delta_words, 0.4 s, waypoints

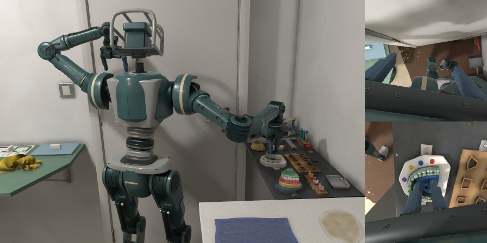R 403 570 1370, 3 99 11, 94 -6 33, 18. L -351 209 1655, 5 95 31, 93 7 -36, 110. Base. Camera 632, -1 29 96, 100 3 0

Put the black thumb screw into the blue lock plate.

R right 9 up 31 near 5 ccw 9 open 5 L right 0 B500500500
